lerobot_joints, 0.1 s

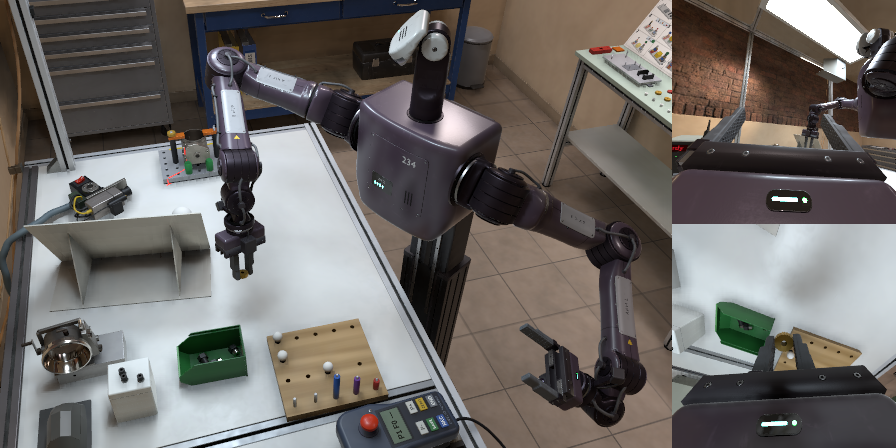R joints 120 55 -127 122 -63 5 69, 427 -206 196, 11 11 -99, -99 10 -10, 25. L joints 120 140 -133 95 -40 102 -147, 250 445 319, 45 -69 57, -84 -55 0, 110. Torso joints 862. Base. Camera 1068 679 1282, -56 -51 -65, -70 72 3
{"right_j1.pos": 119.8, "right_j2.pos": 55.2, "right_j3.pos": -127.1, "right_j4.pos": 122.2, "right_j5.pos": -62.5, "right_j6.pos": 5.1, "right_j7.pos": 69.1, "right_grip.pos": 23, "left_j1.pos": 120.5, "left_j2.pos": 139.7, "left_j3.pos": -133.4, "left_j4.pos": 95.4, "left_j5.pos": -39.9, "left_j6.pos": 101.6, "left_j7.pos": -146.8, "left_grip.pos": 100, "t1.pos": 862.3, "forward.pos": 0.0, "left.pos": 0.0, "turn_left.pos": 0.0}

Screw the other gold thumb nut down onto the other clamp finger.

{"right_j1.pos": 126.0, "right_j2.pos": 71.6, "right_j3.pos": -127.5, "right_j4.pos": 126.9, "right_j5.pos": -67.2, "right_j6.pos": 4.9, "right_j7.pos": 48.7, "right_grip.pos": 14, "left_j1.pos": 120.7, "left_j2.pos": 139.7, "left_j3.pos": -133.2, "left_j4.pos": 95.3, "left_j5.pos": -40.1, "left_j6.pos": 101.5, "left_j7.pos": -146.6, "left_grip.pos": 100, "t1.pos": 861.1, "forward.pos": 0.0, "left.pos": 0.0, "turn_left.pos": 0.0}
